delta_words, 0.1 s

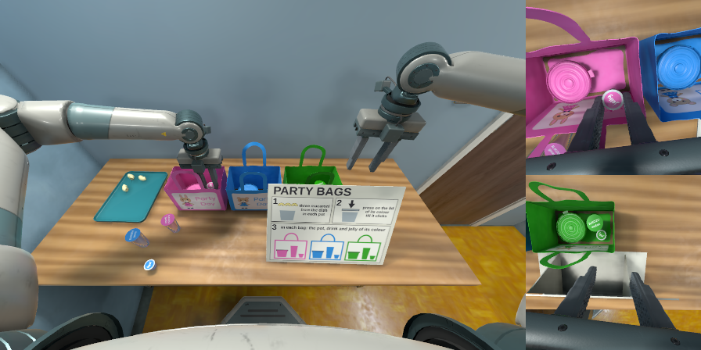R 292 373 363, 0 100 1, 99 0 -14, 54. L -198 528 406, 0 100 0, 100 0 1, 31. Base. Head 0 49. Camera 662, 0 75 66, 100 0 0

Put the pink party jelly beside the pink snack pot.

R right 0 L down 58 near 1 tipaway 0 close 5 B500500500
